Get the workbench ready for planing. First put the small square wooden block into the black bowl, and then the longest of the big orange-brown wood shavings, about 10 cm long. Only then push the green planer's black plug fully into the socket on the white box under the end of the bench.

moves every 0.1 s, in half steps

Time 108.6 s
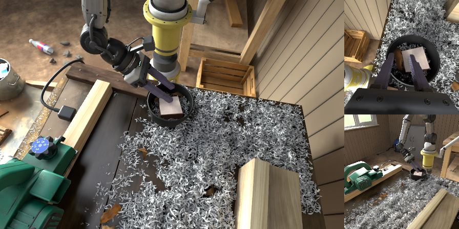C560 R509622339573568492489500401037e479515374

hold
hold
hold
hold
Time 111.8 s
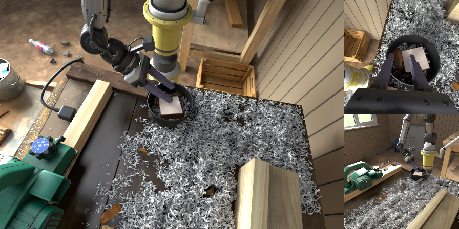C560 R509622339573568492489500401037e479515374

hold
hold
hold
hold
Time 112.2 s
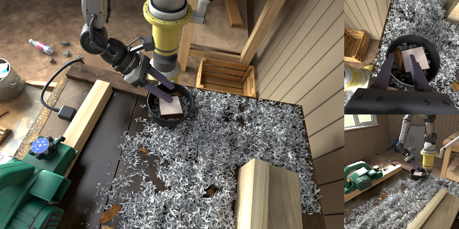C560 R509622339573568492489500401037e479515374

hold
hold
hold
hold
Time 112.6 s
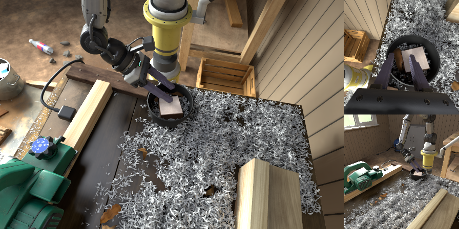C560 R509622339573568492489500401037e479515374

hold
hold
hold
hold
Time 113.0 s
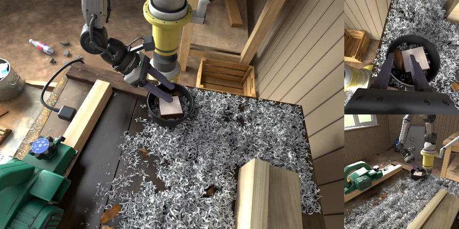C560 R509622339573568492489500401037e479515374

hold
hold
hold
hold
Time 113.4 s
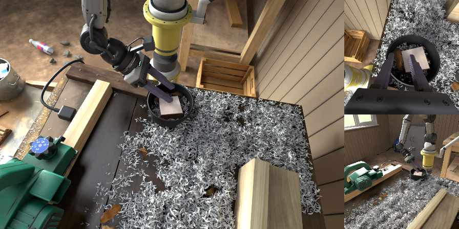C560 R509622339573568492489500401037e479515374

hold
hold
hold
hold
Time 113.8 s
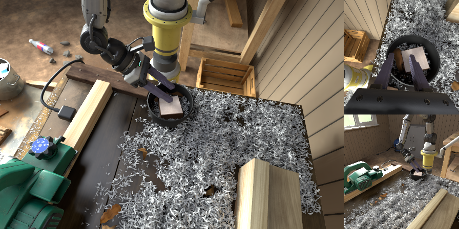C560 R509622339573568492489500401037e479515374

hold
hold
hold
hold
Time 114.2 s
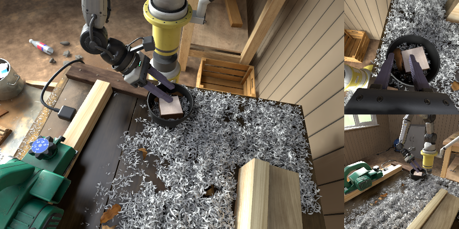C560 R509622339573568492489500401037e479515374

hold
hold
hold
hold
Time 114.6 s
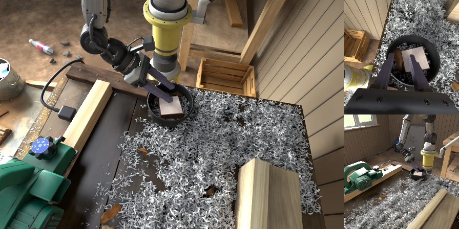C560 R509622339573568492489500401037e479515374

hold
hold
hold
hold
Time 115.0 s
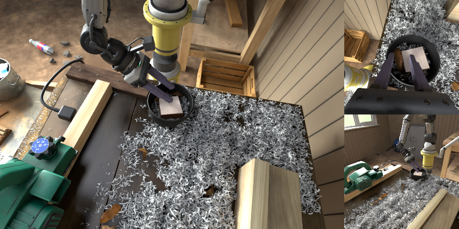C560 R509622339573568492489500401037e479515374

hold
hold
hold
hold
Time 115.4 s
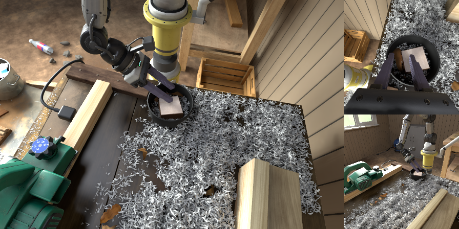C560 R509622339573568492489500401037e479515374

hold
hold
hold
hold
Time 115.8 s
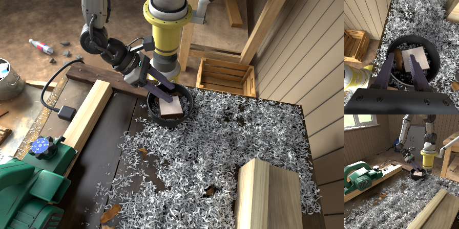C560 R509622339573568492489500401037e479515374

hold
hold
hold
hold
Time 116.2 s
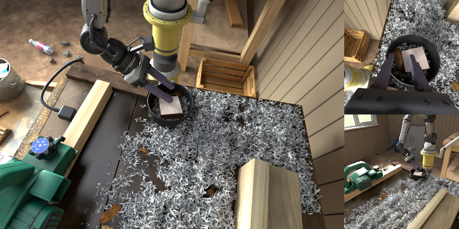C560 R509622339573568492489500401037e479515374

hold
hold
hold
hold
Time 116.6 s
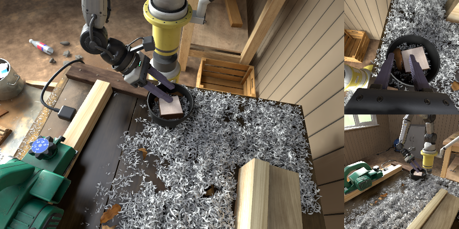C560 R509622339573568492489500401037e479515374

hold
hold
hold
hold
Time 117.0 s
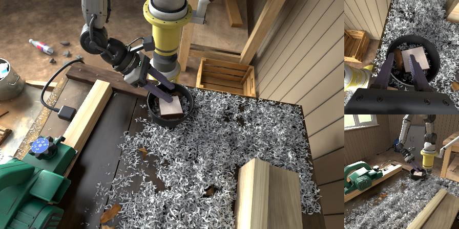C560 R509622339573568492489500401037e479515374

hold
hold
hold
hold
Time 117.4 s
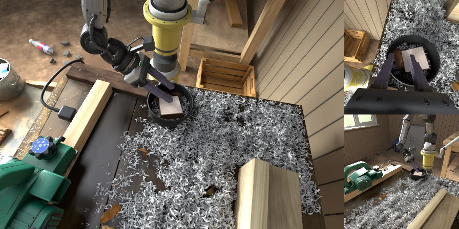C560 R509622339573568492489500401037e479515374

hold
hold
hold
hold
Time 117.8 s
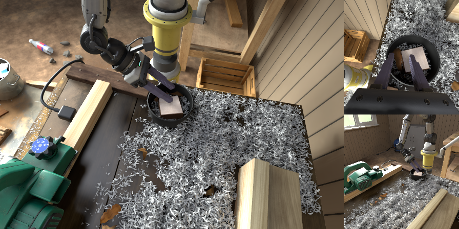C560 R509622339573568492489500401037e479515374

hold
hold
hold
hold
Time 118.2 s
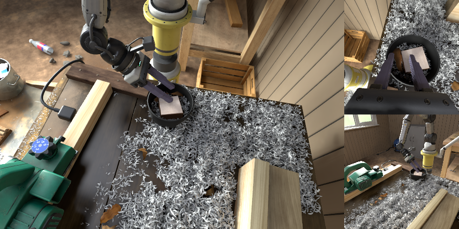C560 R509622339573568492489500401037e479515374

hold
hold
hold
hold
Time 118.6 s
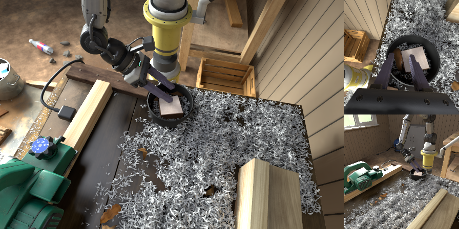C560 R509622339573568492489500401037e479515374

hold
hold
hold
hold
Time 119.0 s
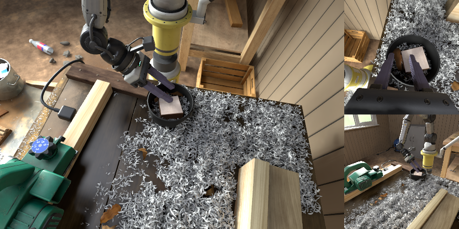C560 R509622339573568492489500401037e479515374

hold
hold
hold
hold
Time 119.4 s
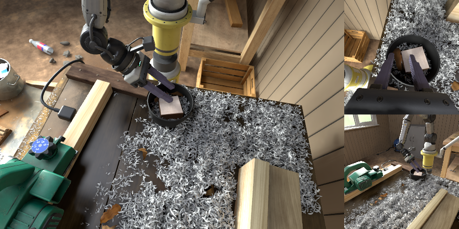C560 R509622339573568492489500401037e479515374

hold
hold
hold
hold
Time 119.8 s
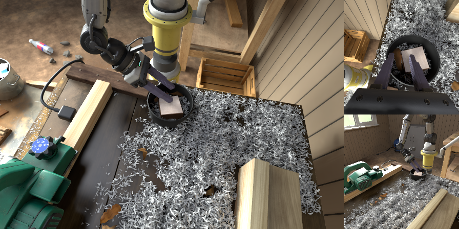C560 R509622339573568492489500401037e479515374

hold
hold
hold
hold
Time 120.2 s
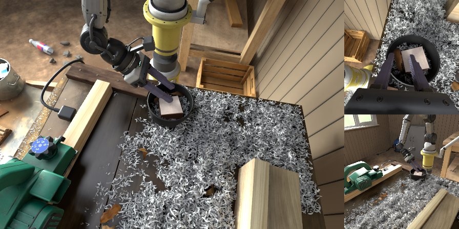C560 R509622339573568492489500401037e479515374

hold
R499494502
R493464500
R487436498500504500500
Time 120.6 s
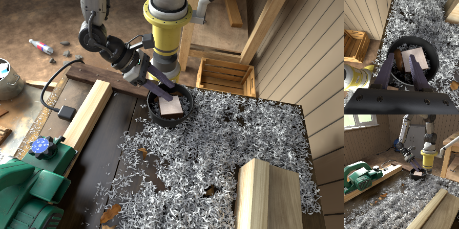C560 R508619339573568492489500401037e480513376

R479442496502518501500
R474466492503530502500
R475484488504536501500
R473496487504538501500
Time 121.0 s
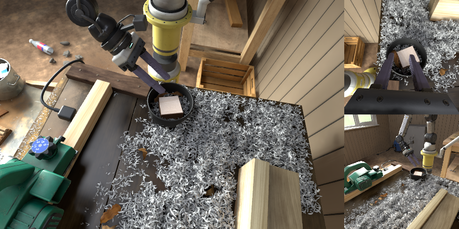C560 R503610337569569479469502405037e481506384

R473500489503538502500
R473500489505536503500
R473500487505536503500
R473500489503538502500
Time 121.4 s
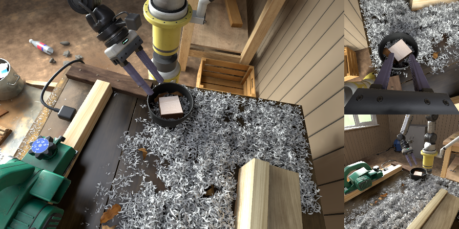C560 R497610334559572463443504418037e482503390

R473500489503538502500
R472498488503538502500
R472498491505536503500
R472500491505536503500
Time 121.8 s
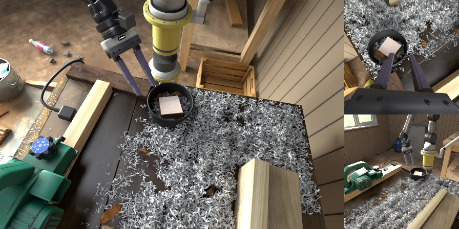C560 R491610332545574450422505438037e484501395

R472500491503538502500
R471500490502538504500
R471500493505536503500
R471500493505536503500
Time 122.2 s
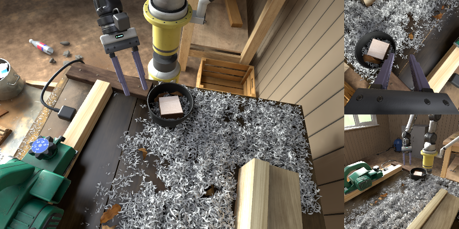C560 R484610330528576442407505463037e488500399

R470498492503538502500
R471498493503538502500
R472500495503538502500
R470500494503536502500
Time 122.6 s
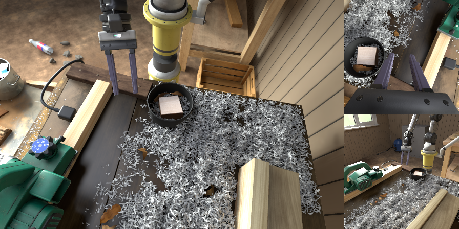C560 R478610329508578438400504492037e492499402

R470498494505536503500
R470498494504538505500
R468500493501538506500
R468500493501536506500
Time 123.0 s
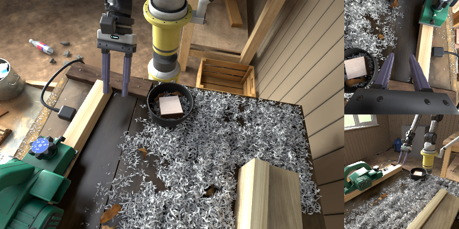C560 R471610327488580441402501520037e497502405

R467500495498536506500
R467502495497538508504
R467504495498536511500
R466504497498536511503e513560521
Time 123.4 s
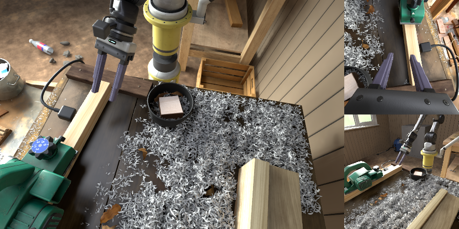C560 R464610326468578446412496547041e502515413

R465506498495536511500e503536495
R463506497494534513500e500518476
R465504495493534514500e497512464
R466504497493536514504e496512459
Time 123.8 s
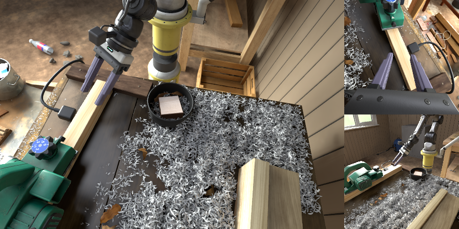C560 R456611325447571454428491569042e502520409

R466504497493536514500e498512453
R465504498493534514500e497510447
R465504498493534514500e497508440
R468504498493534514504e496510435
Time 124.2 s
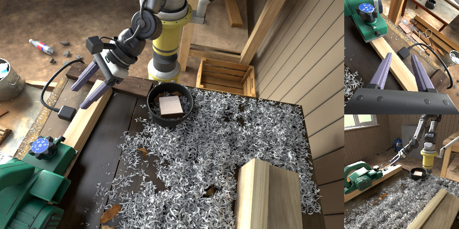C560 R448612325429562468451488586046e501522397

R469504499493534514500e495510432
R467504499493534514500e495518436
R468506498494534513500
R469506499494536513504
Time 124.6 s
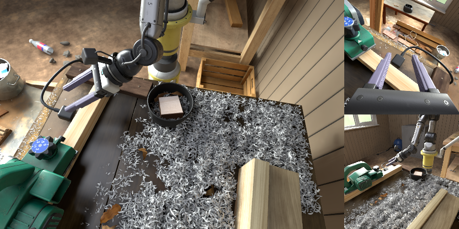C560 R441613324417554483473489596050e500527383

R469504499493534514500
R471504500493534514500
R470504502493534514500
R470504502494532513503
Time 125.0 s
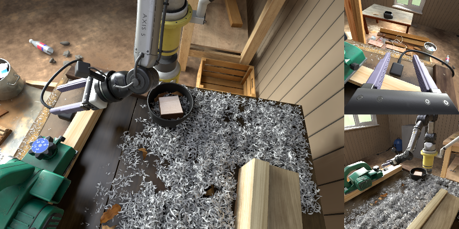C560 R434614324410543507504494600054e498535371

R476502500495528511500
R483502501496522509500
R491502499497512505500
hold
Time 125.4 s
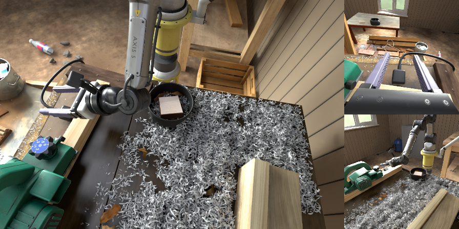C560 R430614324410537521521498598057e495541365

hold
R500500500
hold
hold
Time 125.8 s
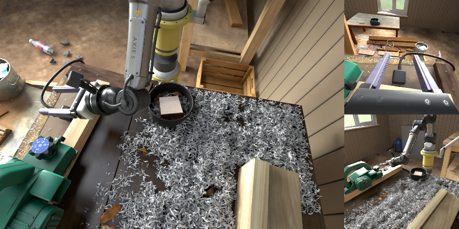C560 R430614324410537520521498598057e495541365

hold
hold
hold
hold
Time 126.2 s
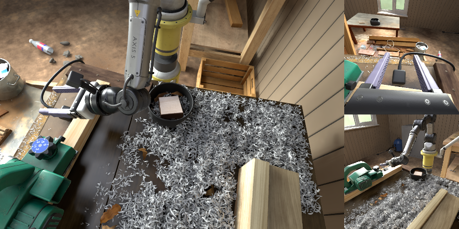C560 R430614324410538520521498598057e495541365

hold
hold
hold
hold
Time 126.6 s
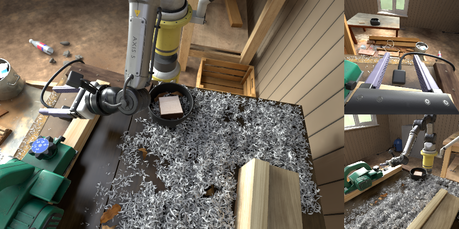C560 R430614324410538520521498598057e495541365

hold
hold
hold
hold
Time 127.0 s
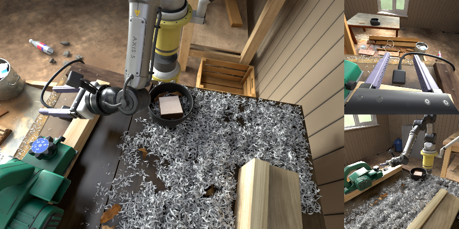C560 R430614324410538520521498598057e495541365

hold
hold
hold
hold
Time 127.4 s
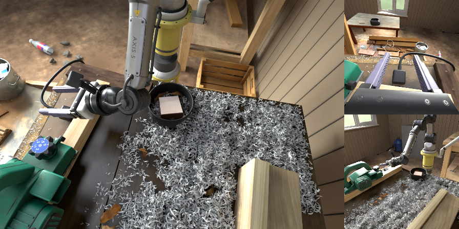C560 R430614324410538520521498598057e495541365

hold
hold
hold
hold
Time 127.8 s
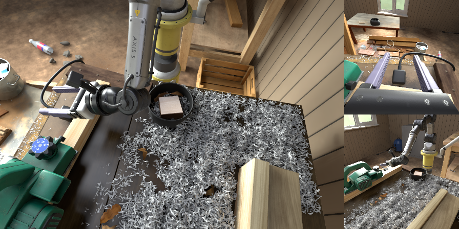C560 R430614324410538520521498598057e495541365

hold
hold
hold
hold
